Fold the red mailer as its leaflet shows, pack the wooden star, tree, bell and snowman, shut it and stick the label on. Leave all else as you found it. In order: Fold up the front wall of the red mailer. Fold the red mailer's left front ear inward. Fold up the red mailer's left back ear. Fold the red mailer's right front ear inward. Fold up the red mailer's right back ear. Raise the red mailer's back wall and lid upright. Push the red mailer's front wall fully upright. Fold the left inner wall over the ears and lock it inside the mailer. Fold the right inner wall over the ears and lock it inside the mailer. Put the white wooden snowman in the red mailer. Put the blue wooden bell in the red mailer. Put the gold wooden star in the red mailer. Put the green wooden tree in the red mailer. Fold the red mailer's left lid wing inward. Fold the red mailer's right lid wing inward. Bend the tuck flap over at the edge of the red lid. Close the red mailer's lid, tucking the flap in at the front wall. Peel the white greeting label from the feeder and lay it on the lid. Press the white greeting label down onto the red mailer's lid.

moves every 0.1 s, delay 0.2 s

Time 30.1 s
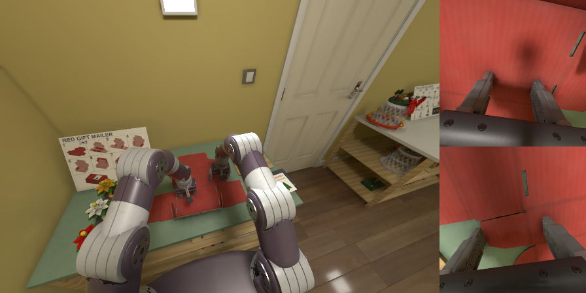C541 R495678382491599506403492478089e515572332 L455678355497599514402500480059e451565308

R494489500
R493486499
R493486499
R499497500500500503500
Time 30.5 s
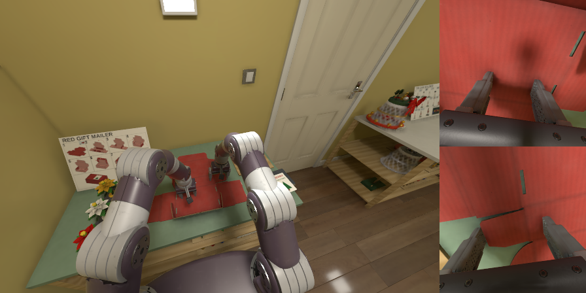C541 R494675382491599506403492478090e515570331 L455678355497599514402500480060e451564308

R506509502499500505500
R506514502499500505500
R502512501499500503500
R498507500 L498513498
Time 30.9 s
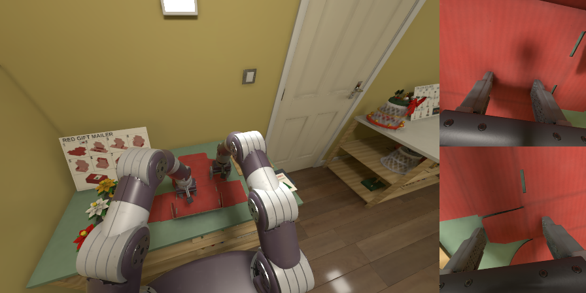C541 R496675382487599506403488478088e516569331 L455678356497599514402500480060e451565308

R495502499500500501500
R494495499500500502500
R494489499499500504500
R493484498499500505500
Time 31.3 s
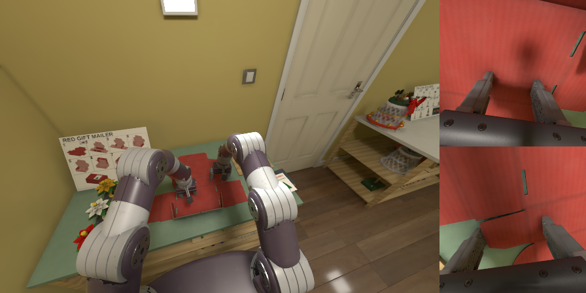C541 R495677382485599506403486478089e517572332 L455678356497599514402500480060e451565308

R491482498499500506500
R488481497498500507500
R485482497498500507500
R483485497498500506500
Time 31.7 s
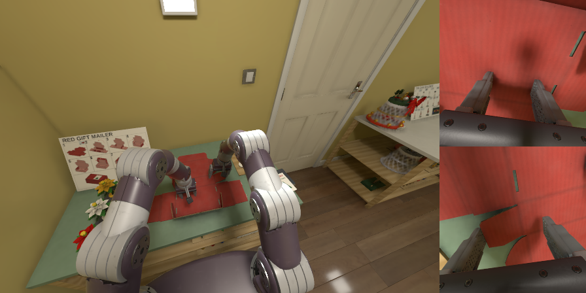C541 R493670382478597505404480479089e518568330 L455678356497599514402500480060e451565308

R484489497
R490494498499500502500
R496498500
hold
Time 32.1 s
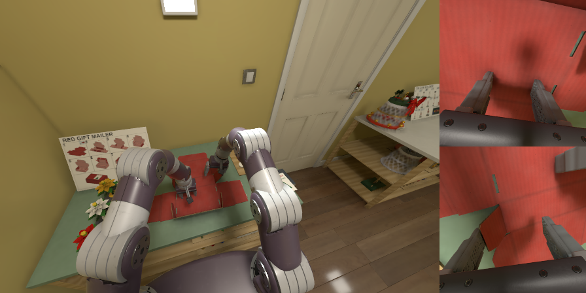C541 R487664380472596503406473479088e518565328 L455678356497599514402500480060e451565308

hold
hold
hold
R500500500
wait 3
R488499498 L498512498
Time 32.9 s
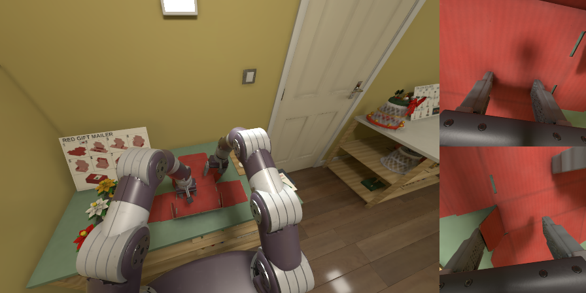C541 R487664380471596502406472479088e518565328 L455678356497599514402500480060e451565308

R477497496500499500500 L498511497
R470498495500499502500
R469501494500500504500
R471508493499500505500
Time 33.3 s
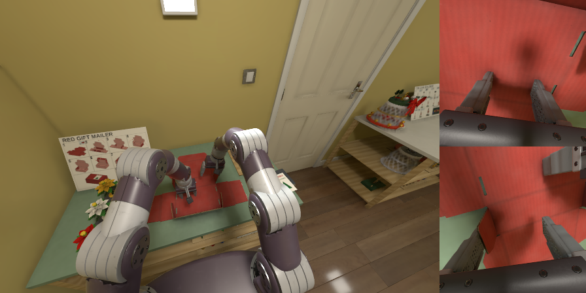C541 R481663379471596502406472478088e516565327 L455678355497599514402500480060e451564308

R474515494499500505500
R480521495499500505500
R486522497499500505500
R493514498
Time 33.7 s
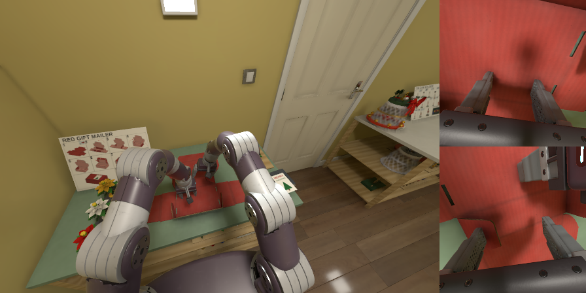C541 R469668377465594501408466479088e511568327 L455678355497599514402500480060e451564308

R499504500500500501500
R506494501501498497500
R513486503503497493500 L498511497500501500500
R519486506504493491500 L498507498501506500500
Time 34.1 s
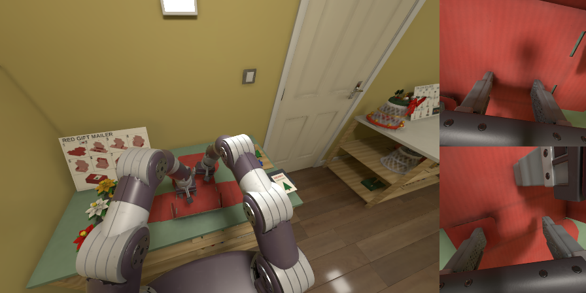C541 R467672376463593500409464479087e509572329 L455678355497599514402500480060e451564308

R520491507505489490500 L498503498502512499500
R517497505505485492500 L500498499504516498500
R512499504505483494500 L501493500505518497500
R510499502504483496500 L505491499505519497500
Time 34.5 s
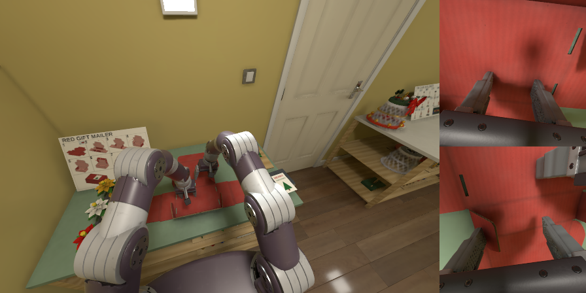C541 R474667378475597503409477465088e510568327 L455678355500599516401501490060e450564307

R509499501504483497500 L510491498505519497500
R507500501504482498500 L513494498505518497500
R506500501504482498500 L515496498505518497500
R506501501503482498500 L515497498505518497500
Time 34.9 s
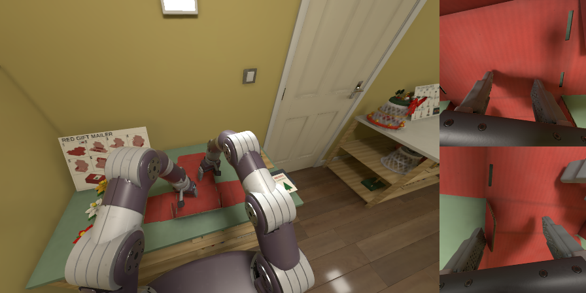C541 R479668379479598502420484442088e511568327 L458675354509597522402505517060e449561304

R506501501503482499500 L515497497505519497500
R506501501503482499500 L516496497505519497500
R505501501503483499500 L516496497505518497500e499504495
R505501501504483498500 L515497497505518497500e499503497
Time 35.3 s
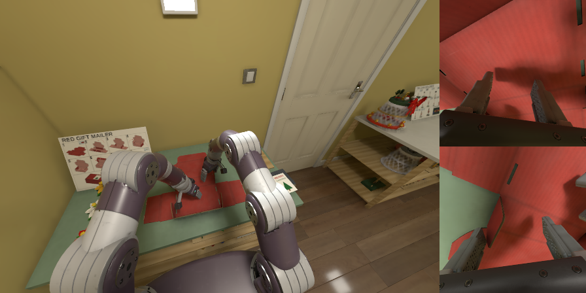C541 R481668380480598502438489422088e512568328 L465674353519595525410507543060e449561301

R505501501504482498500 L515497497505519497500
R505501501503482499500 L515496497505519497500
R505501501503483499500 L515496496505518497500
R506502501503483498500 L515497496505518497500
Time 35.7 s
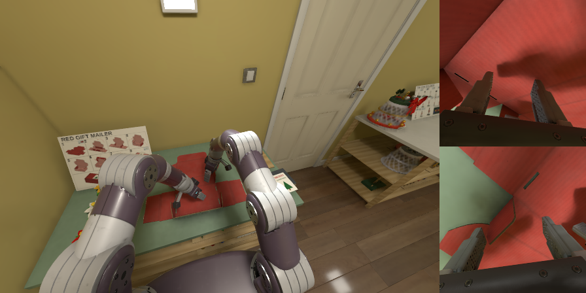C541 R484668381482598501461494408088e513568328 L471671352530592525425507566060e449561298

R506502500504482498500 L515497496505518497500
R505502500503482499500 L514497496504518497500
R505501500503483499500 L514497496504518497500
R505502500503483498500e500499504 L516500496505518497500e500504501
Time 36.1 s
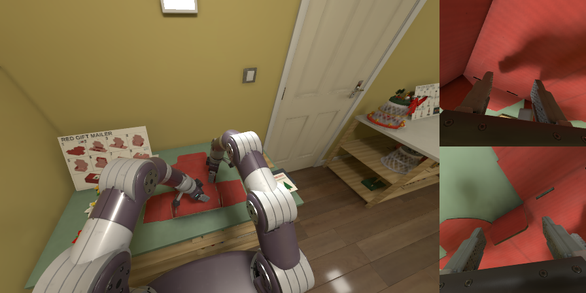C541 R486669381483599501486499401088e514569328 L478670351540589522445504583060e449563297

R505502500504482498500 L518503497505516497500
R504502500504483499500 L518509499503510498500
R504502499503486499500 L516515501501505499500
R502501499501492499500 L509514501
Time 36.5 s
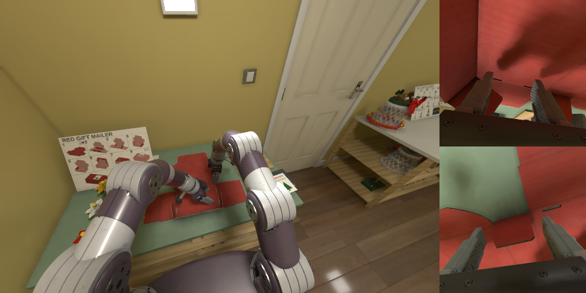C541 R488671382485599502512504401088e514570329 L485672350548586517467500594060e450567298

L502510500
L498509499
L497511498
R500500500500500500500 L497512498
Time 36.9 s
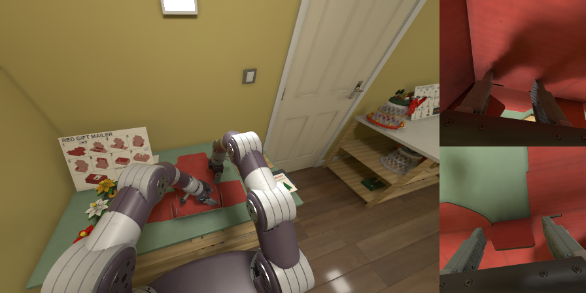C541 R489671382485599502522505403088e514570330 L488677351549585516469500595060e452571301

R500500501
hold
hold
hold
hold
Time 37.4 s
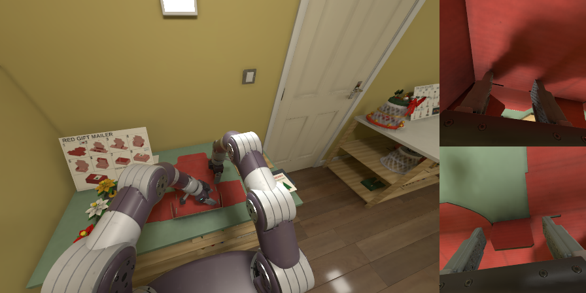C541 R488671382485599502522505403088e514570331 L488677351551585516469500595060e451572302

hold
R499499500
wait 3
R502500495 L498511498
R504499490 L500511497
R503495489
R502491490
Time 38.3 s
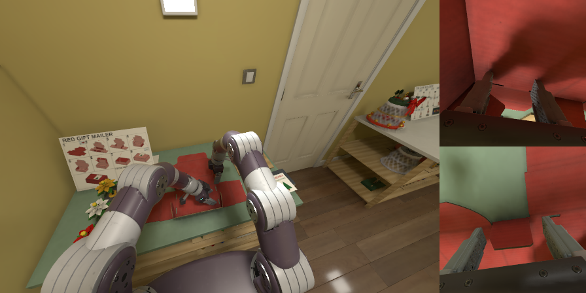C541 R489671381485599502522505403088e514570330 L488677351551585516469500595060e451572302

R503487487499500499500
R504485483497499498500
R507486481496493496500
R510489479496487494500
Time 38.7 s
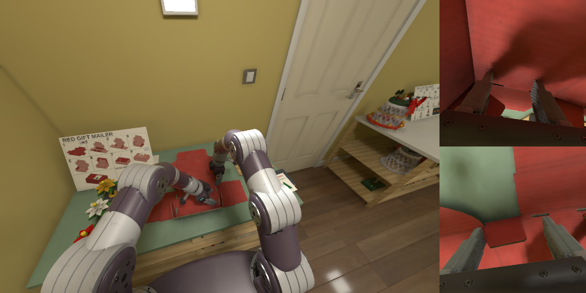C541 R490667377486599503522506403089e516565326 L488677351550585516469500595060e452572301

R511491478495484493500
R512494476494483493500
R513497476493483493500
R512500477492483493500
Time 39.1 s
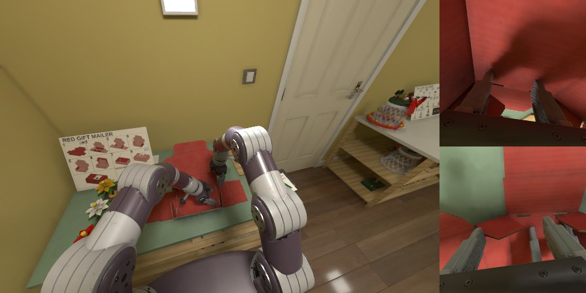C541 R493661371492600499537502407089e516559321 L488677351550585516469500595060e452572301

R510505477492487495500
R507509479493492496500 L499509497499499502500
R505513481 L495500496496496503500
R504515485496499498500 L488489494492493505500
